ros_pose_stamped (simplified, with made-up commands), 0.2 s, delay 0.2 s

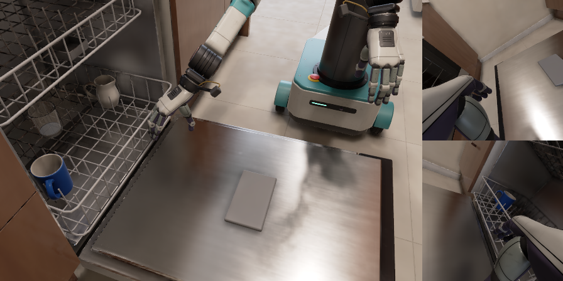R 529 -433 65, 14 0 -99, 72 -69 10, 93, tips 15 -10 122, 21 103 119, 4 105 123, -12 105 119, -29 100 99. L 381 40 243, 0 0 -100, -94 -34 0, 93, tips 15 10 122, 21 -103 119, 4 -105 123, -13 -106 119, -28 -102 98. Camera 1151 -82 725, -67 -25 -70, -35 94 0
right_pose: {position: {x: 0.5286, y: -0.4331, z: 0.0654}, orientation: {x: 0.916, y: 0.395, z: 0.064, w: 0.026}}
right_gripper: {position: 0.0931}
right_thumb: {thumb_x: 0.0150, thumb_y: -0.0101, thumb_z: 0.1219}
right_index: {index_x: 0.0213, index_y: 0.1034, index_z: 0.1191}
right_middle: {middle_x: 0.0039, middle_y: 0.1051, middle_z: 0.1229}
right_ring: {ring_x: -0.0125, ring_y: 0.1054, ring_z: 0.1195}
right_little: {little_x: -0.0286, little_y: 0.1003, little_z: 0.0988}
left_pose: {position: {x: 0.3811, y: 0.0399, z: 0.2433}, orientation: {x: 0.819, y: -0.574, z: 0.000, w: 0.000}}
left_gripper: {position: 0.0931}
left_thumb: {thumb_x: 0.0150, thumb_y: 0.0097, thumb_z: 0.1220}
left_index: {index_x: 0.0213, index_y: -0.1034, index_z: 0.1191}
left_middle: {middle_x: 0.0040, middle_y: -0.1049, middle_z: 0.1229}
left_ring: {ring_x: -0.0126, ring_y: -0.1056, ring_z: 0.1194}
left_little: {little_x: -0.0284, little_y: -0.1015, little_z: 0.0984}

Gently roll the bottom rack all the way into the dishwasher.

right_pose: {position: {x: 0.5395, y: -0.4804, z: 0.0670}, orientation: {x: 0.943, y: 0.322, z: 0.082, w: 0.026}}
right_thumb: {thumb_x: 0.0148, thumb_y: -0.0097, thumb_z: 0.1220}
right_ring: {ring_x: -0.0126, ring_y: 0.1053, ring_z: 0.1195}
right_little: {little_x: -0.0296, little_y: 0.1024, little_z: 0.0978}
left_pose: {position: {x: 0.3812, y: 0.0399, z: 0.2434}, orientation: {x: 0.819, y: -0.574, z: 0.000, w: 0.000}}
